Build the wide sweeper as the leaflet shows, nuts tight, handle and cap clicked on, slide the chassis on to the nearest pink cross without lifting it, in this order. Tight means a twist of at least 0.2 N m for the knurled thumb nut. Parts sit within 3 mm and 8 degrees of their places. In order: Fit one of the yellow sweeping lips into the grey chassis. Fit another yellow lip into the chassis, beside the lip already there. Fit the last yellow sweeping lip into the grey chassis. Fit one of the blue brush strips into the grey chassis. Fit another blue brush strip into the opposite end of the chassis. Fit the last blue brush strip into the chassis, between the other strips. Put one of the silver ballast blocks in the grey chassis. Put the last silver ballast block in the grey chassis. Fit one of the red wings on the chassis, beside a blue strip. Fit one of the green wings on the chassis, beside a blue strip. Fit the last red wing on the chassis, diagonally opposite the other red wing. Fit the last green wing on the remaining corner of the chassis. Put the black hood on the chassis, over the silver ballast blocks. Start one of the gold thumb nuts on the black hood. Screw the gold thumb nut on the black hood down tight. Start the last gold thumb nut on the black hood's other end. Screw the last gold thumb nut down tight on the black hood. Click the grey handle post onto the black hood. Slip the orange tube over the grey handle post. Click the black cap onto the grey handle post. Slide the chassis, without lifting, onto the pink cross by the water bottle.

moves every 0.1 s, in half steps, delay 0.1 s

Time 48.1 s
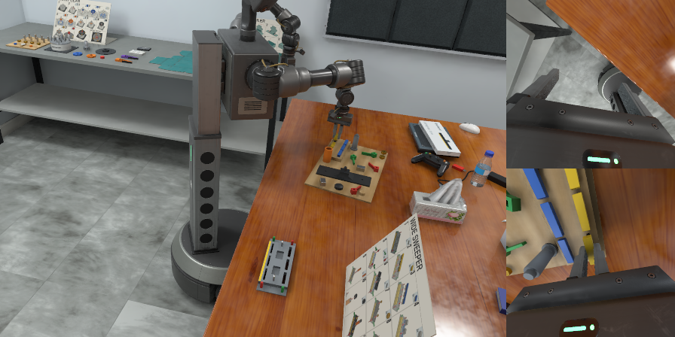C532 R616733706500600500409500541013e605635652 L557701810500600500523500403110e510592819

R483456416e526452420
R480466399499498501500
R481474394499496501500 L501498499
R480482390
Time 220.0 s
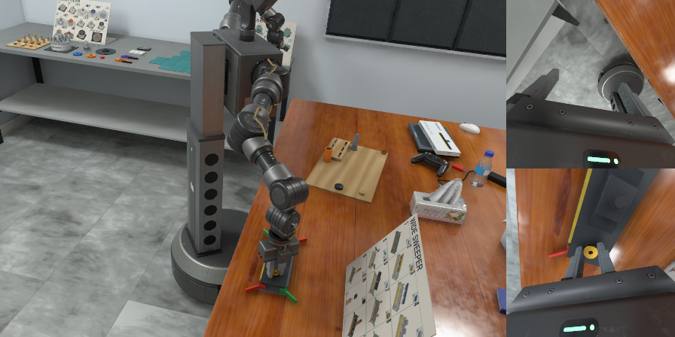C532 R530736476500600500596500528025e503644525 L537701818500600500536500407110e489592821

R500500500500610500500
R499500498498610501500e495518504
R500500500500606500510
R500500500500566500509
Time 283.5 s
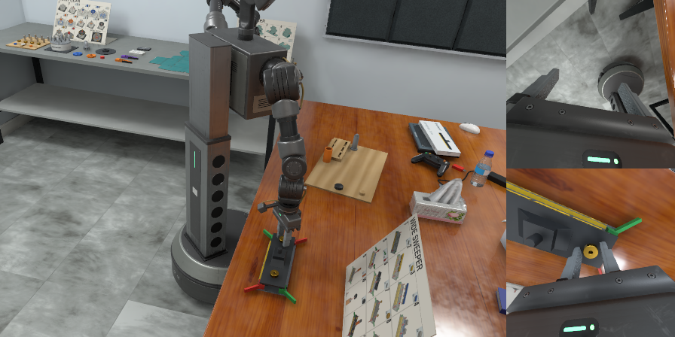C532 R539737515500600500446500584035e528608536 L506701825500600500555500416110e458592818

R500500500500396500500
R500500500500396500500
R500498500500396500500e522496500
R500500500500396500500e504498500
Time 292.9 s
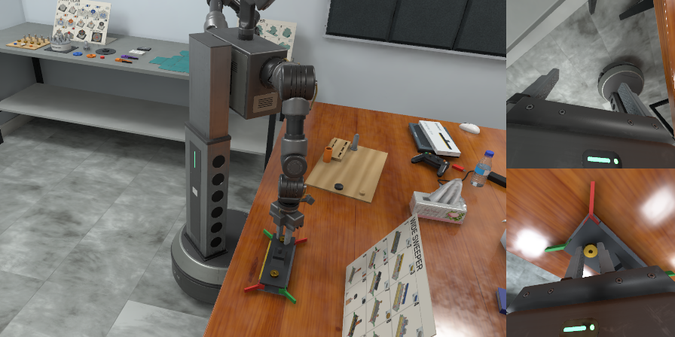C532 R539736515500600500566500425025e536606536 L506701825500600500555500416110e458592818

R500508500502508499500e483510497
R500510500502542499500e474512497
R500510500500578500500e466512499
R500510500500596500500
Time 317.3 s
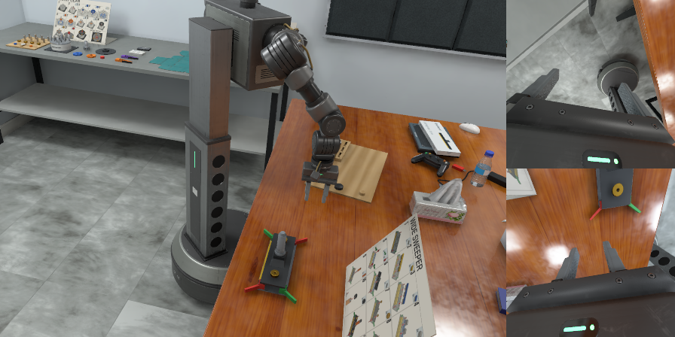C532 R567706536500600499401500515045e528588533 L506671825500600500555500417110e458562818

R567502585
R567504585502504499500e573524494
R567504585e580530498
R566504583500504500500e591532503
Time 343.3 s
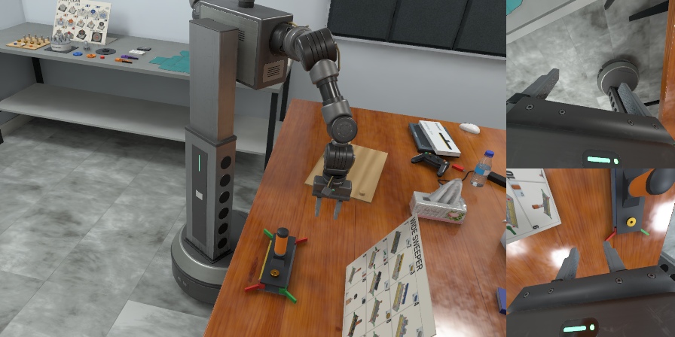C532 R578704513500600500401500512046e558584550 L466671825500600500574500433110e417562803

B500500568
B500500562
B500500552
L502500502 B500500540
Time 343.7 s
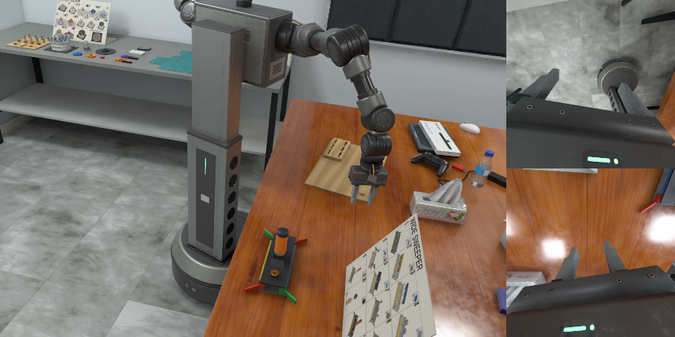C532 R607704534500600500400500492046e579584565 L436671817500600500586500449110e394562788

R498500498 B500500526
B500500512
R498500496 L504500500 B498500502
B493500499
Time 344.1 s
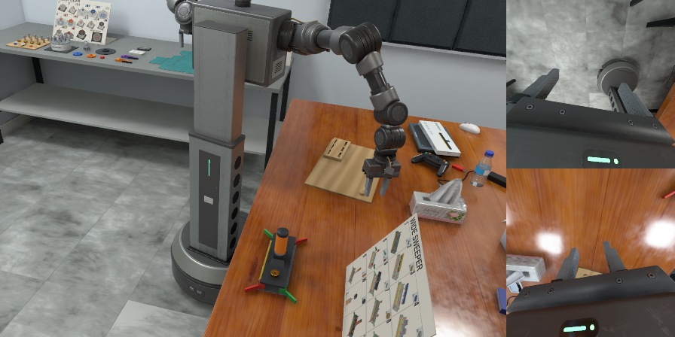C532 R615704542500600500401500485046e584584570 L426671814500600500589500455110e388562783

B487500499
B481500500
B476500499
B470500499
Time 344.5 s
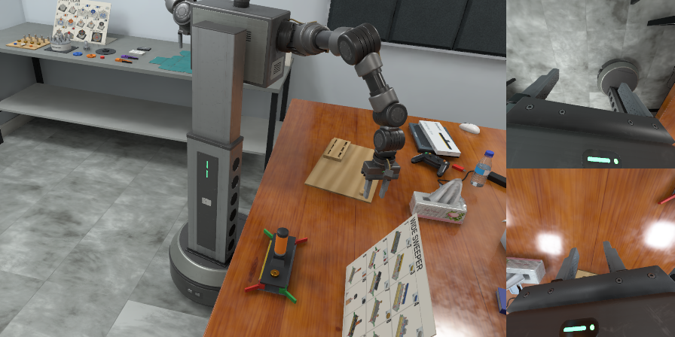C532 R612704536500600500401500485046e580584563 L424671808500600500589500455110e385562777

B465500499
B461500500
B456500500
L498498498 B451500500
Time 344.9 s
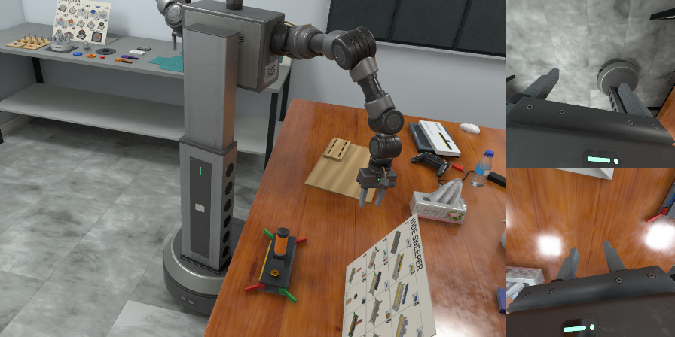C532 R605704522500600500401500485046e573584548 L417671794500600500589500455110e378562762

B446500499
B443500499
B440500499
B436500500
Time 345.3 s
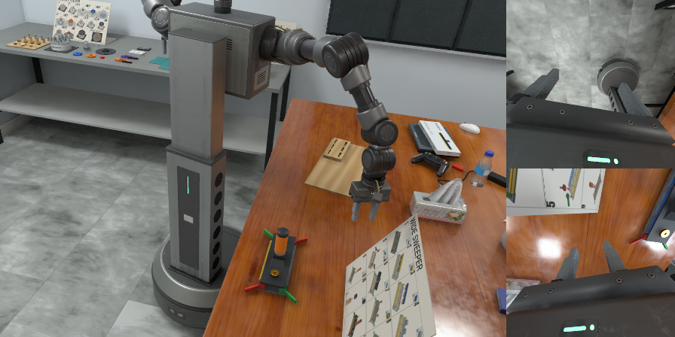C532 R596704504500600500401500486046e564584532 L408671776500600500589500454110e370562746

B432500500
B432500499
B430500499
B427500499
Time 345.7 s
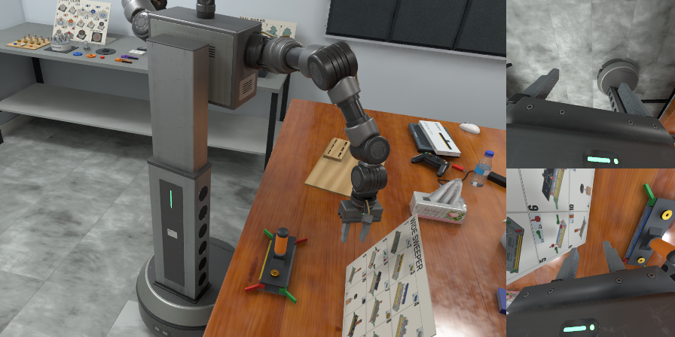C532 R582704478500600500401500486046e551584506 L395671751500600500589500454110e357562721

B427500500
B425500499
B425500499
B426500499
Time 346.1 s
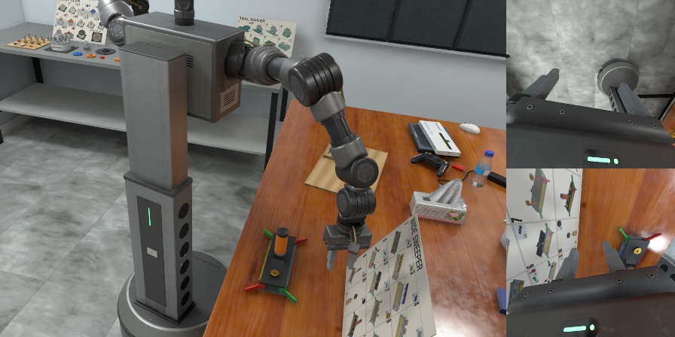C532 R566704446500600500401500486046e533584470 L379671719500600500589500454110e339562686

B426500500
B427500500
B427500499
B430500499
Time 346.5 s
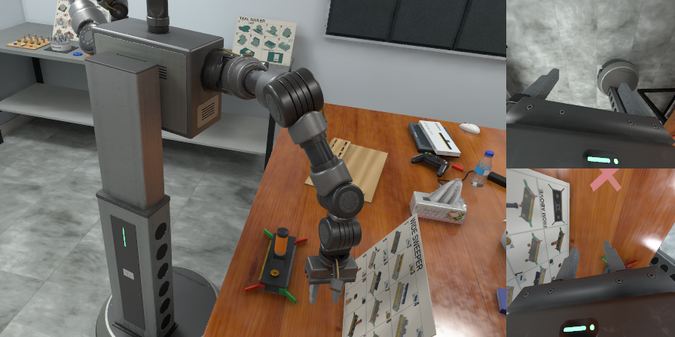C532 R551704418500600500401500486046e518584442 L364671691500600500589500454110e324562658

B432500499
B436500500
B438500499
B442500499
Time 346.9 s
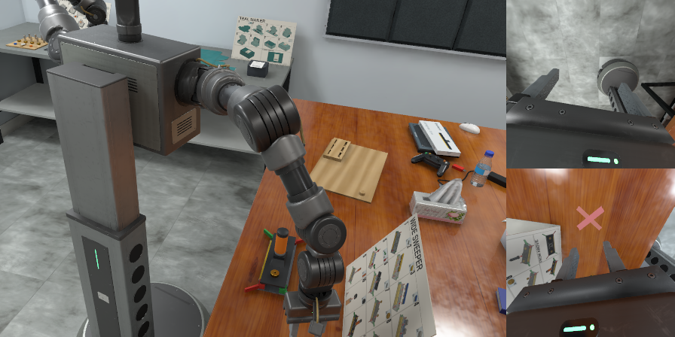C532 R537704391500600500401500486046e505584416 L351671665500600500589500454110e311562633

B446500499
B450500500
B454500500
B459500500
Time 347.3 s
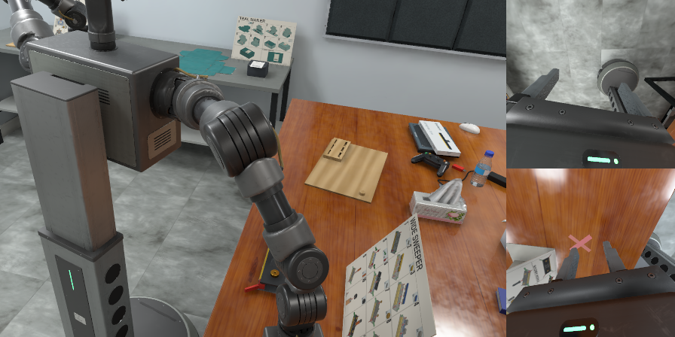C532 R527704373500600500401500486046e496584401 L342671647500600500589500454110e304562617

B463500500
B468500500
B474500500
B480500500
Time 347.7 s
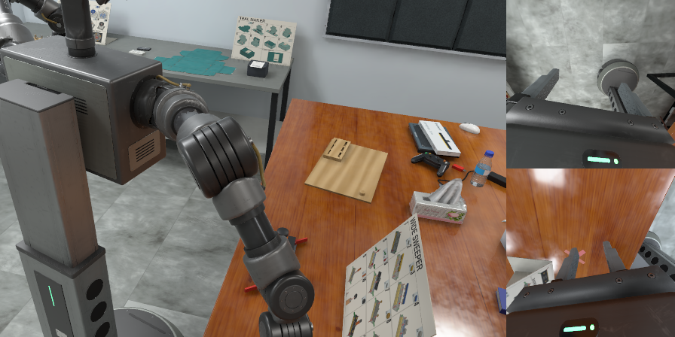C532 R520704358500600500401500486046e489584386 L334671632500600500589500454110e296562603

B484500500
B490500500
hold
hold
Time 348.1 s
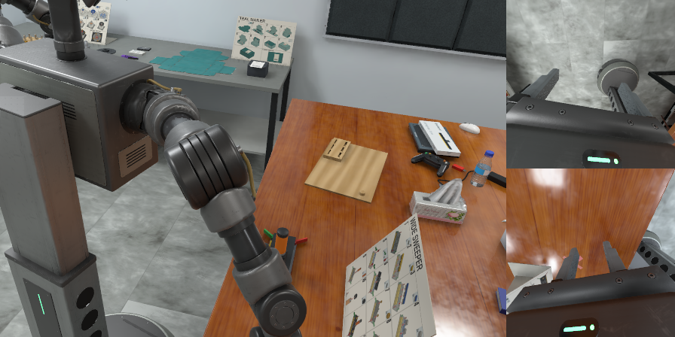C532 R516704352500600500401500487046e485584380 L331671626500600500589500454110e293562597

hold
E493500
E473500
E449500
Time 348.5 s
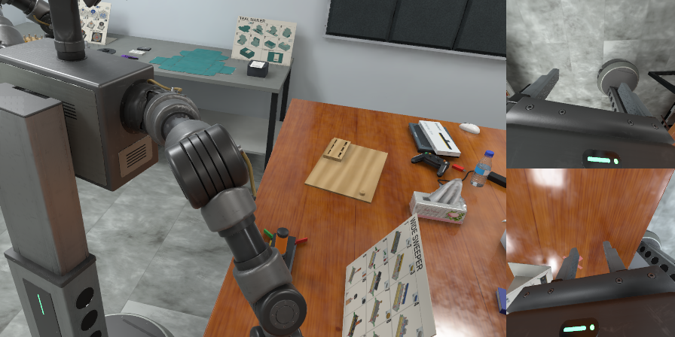C532 R517704352500600500401500487046e486584380 L331671626500600500589500454110e293562597

E436500
E444500
hold
hold
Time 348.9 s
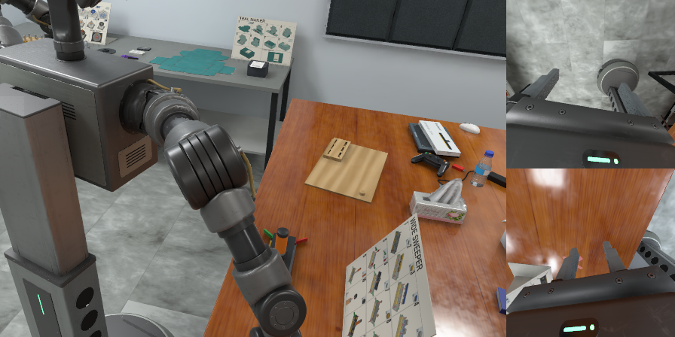C532 R516704352500600500401500486046e486584380 L331671626500600500589500454110e293562597

hold
hold
hold
hold
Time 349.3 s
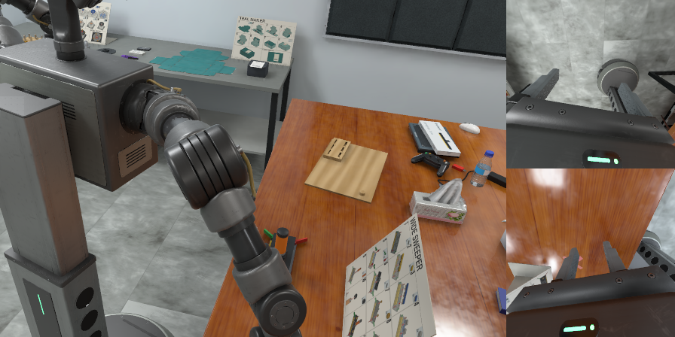C532 R516704352500600500401500486046e486584380 L331671626500600500589500454110e293562597

hold
R501500514500502500505
R504500532500502500518
R510500557500504500500
R514502579500508500528
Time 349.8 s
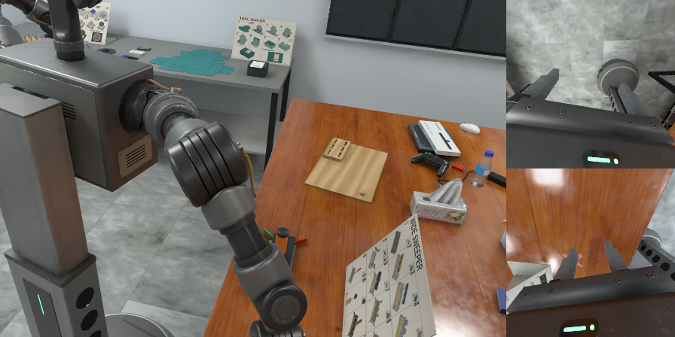C532 R517704359500600500401500488064e486583381 L331671626500600500589500454110e293562597

R515504593500508500500
R515504601500508500514
R516506603500508500500
R515510601500508502512
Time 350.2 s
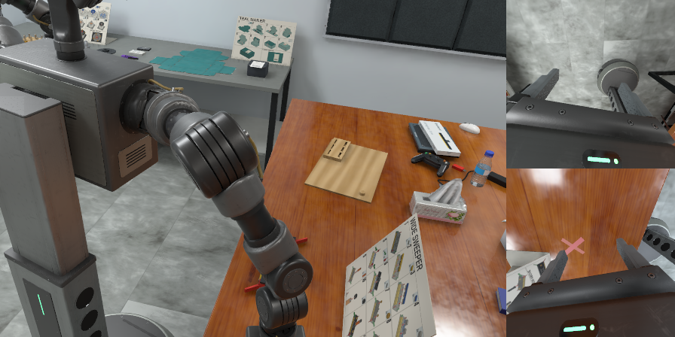C532 R521705380500600499400500495092e490580383 L331671626500600500589500454110e293562597

R517512601502510501500
R517512601500510500506
R515514601500508500500
R515516601500508500500
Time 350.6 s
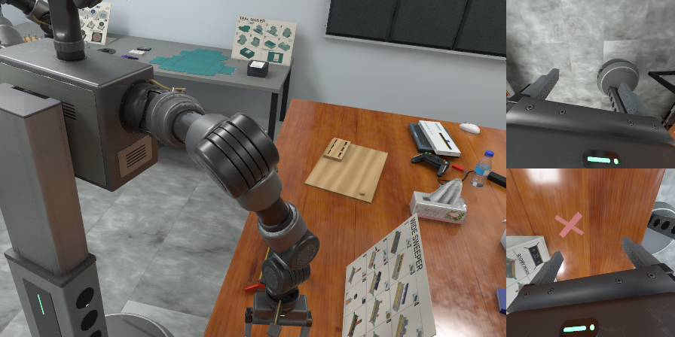C532 R524708402500600499400500502110e499583386 L331671626500600500589500454110e293562597

R517516601502508500500e550532520
R515518601502508500500
R515520599500508500500
R516522599500508500500
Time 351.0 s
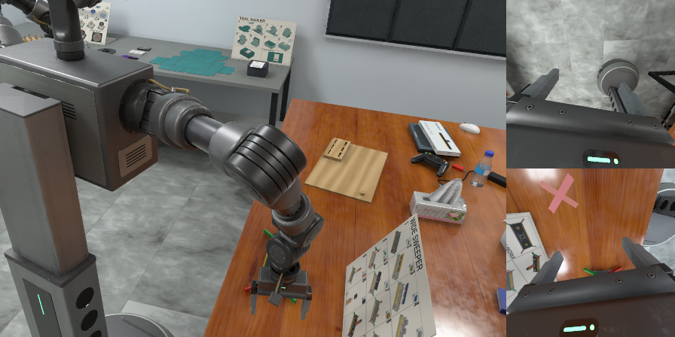C532 R527711421500600500400500507110e508588390 L331671626500600500589500454110e293562597

R517524603500508500500
R515524599500508502500
R514526597500508500500e565550562
R512528598500510500500
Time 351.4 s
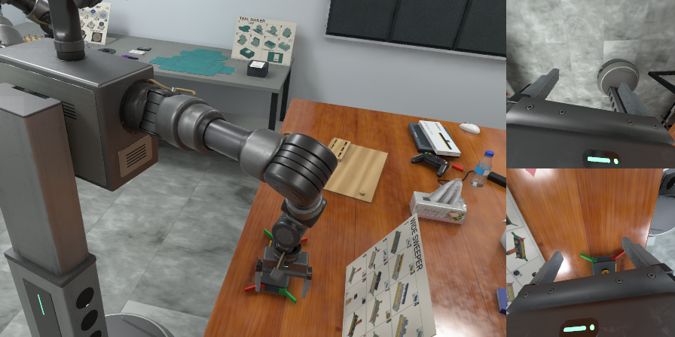C532 R531716443500600500401500513110e524597402 L331671626500600500589500454110e293562597

R504528600500510500500
R493530597500508500500
R485530590500506500500
R484528576500506500500
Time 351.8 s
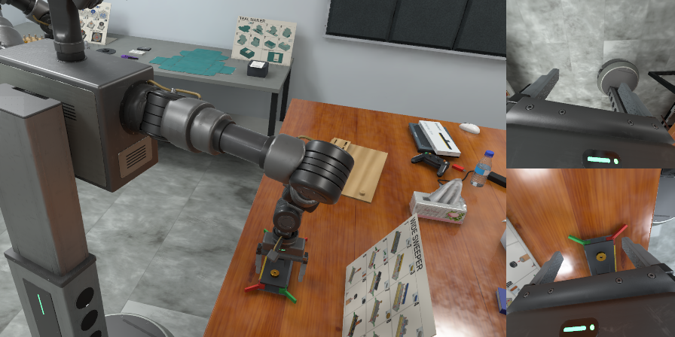C532 R531723464500600500402500520110e537608418 L331671626500600500589500454110e293562596

R486528551
R492526525500502500500
R498516509
hold
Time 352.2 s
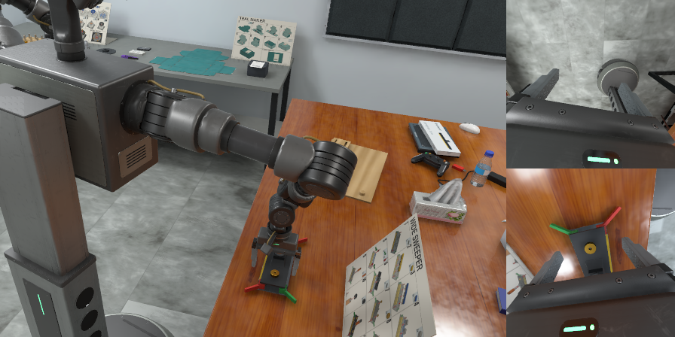C532 R528729473500600499403500523110e544615432 L331671626500600500589500454110e293562596

hold
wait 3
R500500498
hold
hold
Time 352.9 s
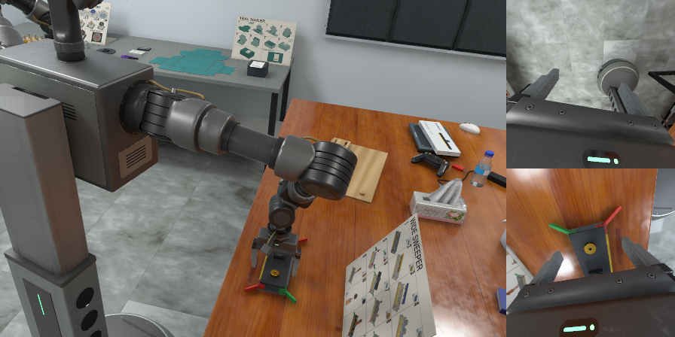C532 R528729473500600500403500523110e543615432 L331671626500600500589500454110e293562596

hold
R503512503
R506524509
R507536513
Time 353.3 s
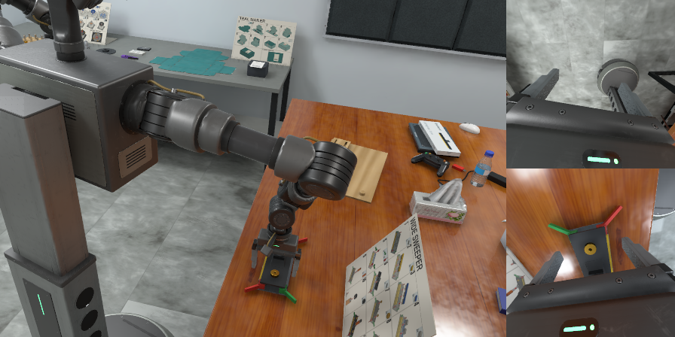C532 R529731474500600499403500523110e544616434 L331671626500600500589500454110e293562596

R507544513e512518538
R504546507e509520537
R503540503
R500536498
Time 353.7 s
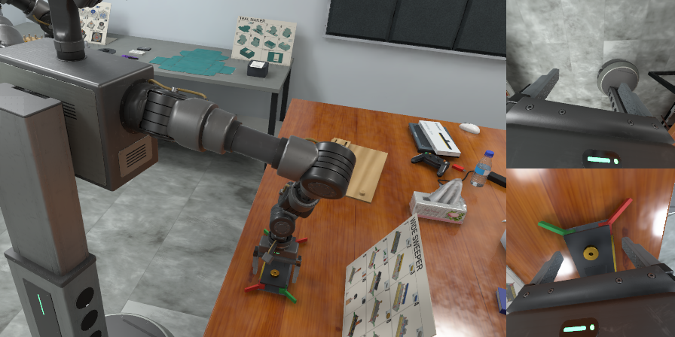C532 R530740476499600499403500523110e546620440 L331671626500600500589500454110e293562597

R500528500
R500516500
hold
hold
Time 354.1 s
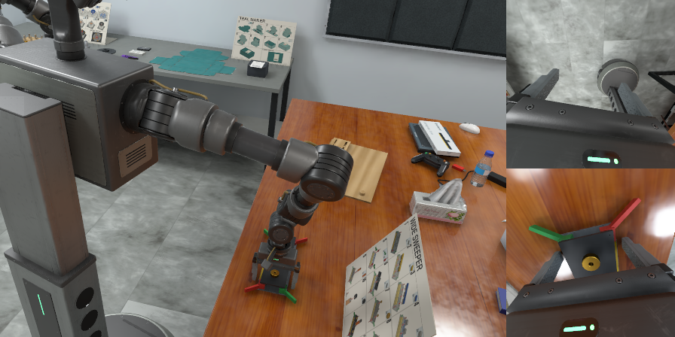C532 R530745476499600500403500523110e546623443 L331671626500600500589500454110e293562597

R500498500502500500460
R500500500502500500460
R500500500500500500460
R500500500498500500460
R500500500500500500490
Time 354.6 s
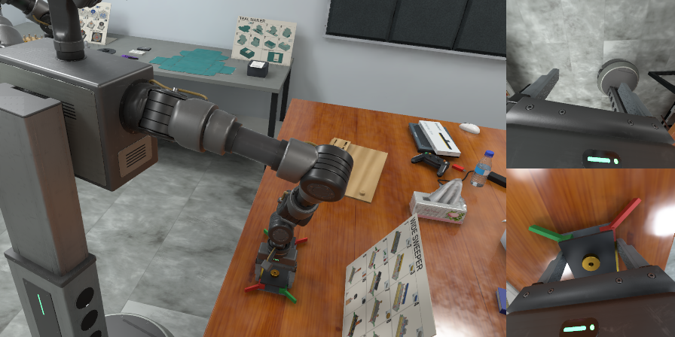C532 R530745476500600500403500523090e546623443 L331671626500600500589500454110e293562597

R500500500500500500490
R500500500500500500490
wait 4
R500500485
R502502467
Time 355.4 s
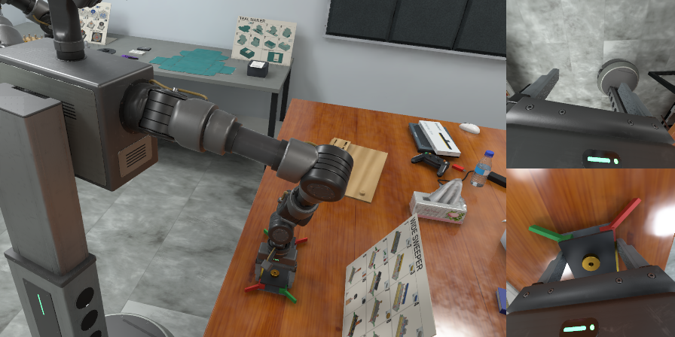C532 R530745475500600500403500522090e546623442 L331671626500600500589500454110e293562597

R502502444
R503502429
R503502421
R502502419
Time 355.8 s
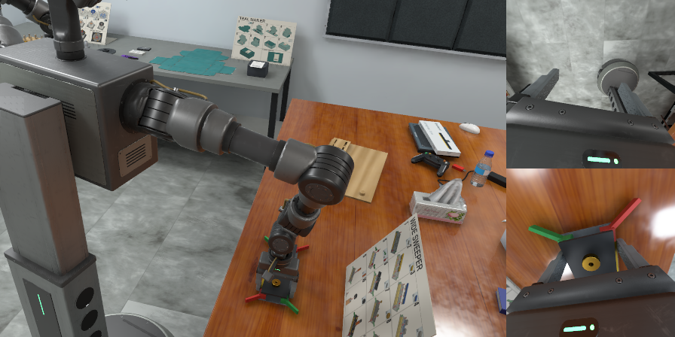C532 R531745462500600501402500522090e544619434 L331671626500600500589500454110e293562597

R502502419
R504502419
R504502419
R504502419
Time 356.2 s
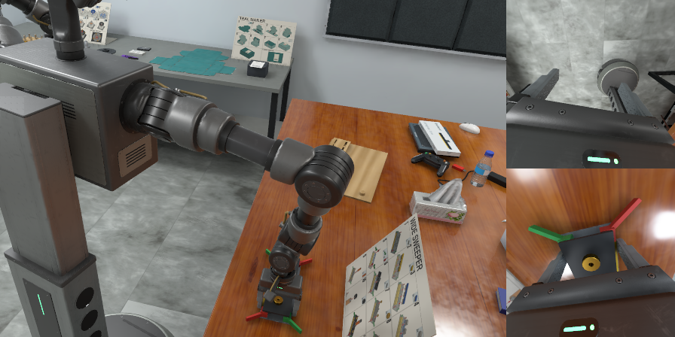C532 R531745448500600502402500522090e542616428 L331671626500600500589500454110e293562597

R503502421
R502502419
R502502419
R505502420
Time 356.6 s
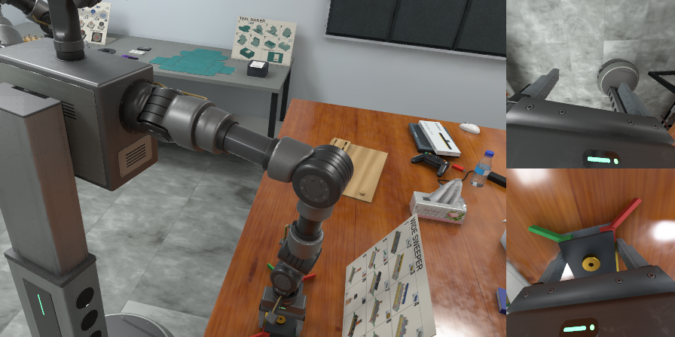C532 R532745430500600502403500522090e539612423 L331671626500600500589500454110e293562597

R505502420
R503502421
R501502423
R502502425
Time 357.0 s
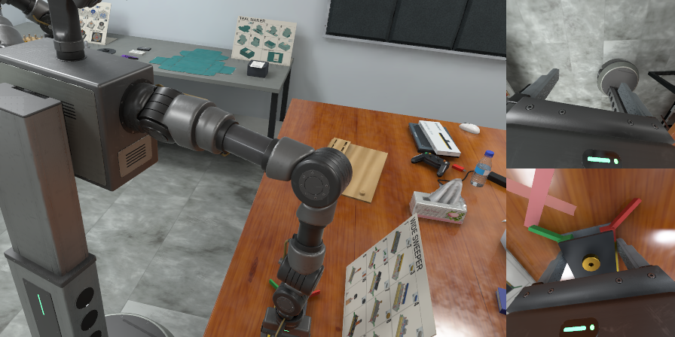C532 R533745414500600502403500522090e539613422 L331671626500600500589500454110e293562597

R503502421
R504502419e498522499 Le500500500
R503502423
R503502415
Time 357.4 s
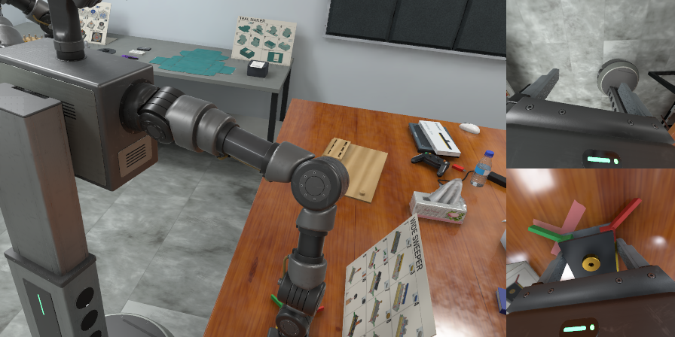C532 R534745401500600502403500522090e539616422 L331671626500600500589500454110e293562597

R503502415
R504502425e487536489
R503502423e481540482
R504502425e476540479
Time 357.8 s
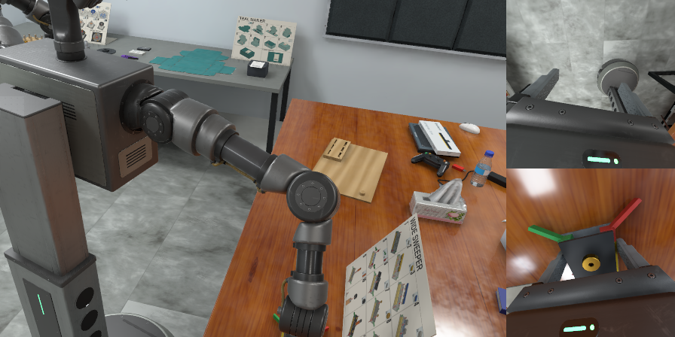C532 R535745381500600502403499523090e535627419 L331671626500600500589500454110e293562596

R501502440e479532481
R500502459e484516484
R500502477
hold
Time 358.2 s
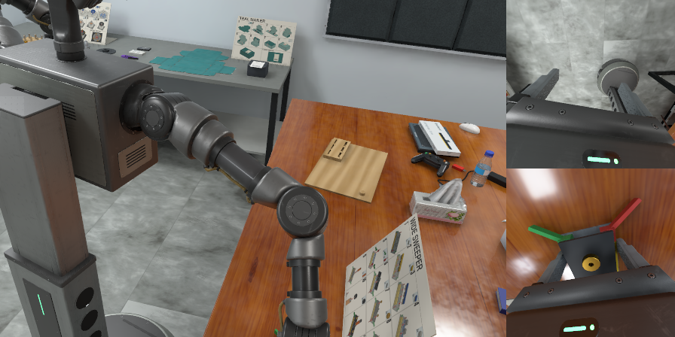C532 R535745372500600502403499523090e531632415 L331671626500600500589500454110e293562597

hold
hold
R501500498
R501500498496500501520
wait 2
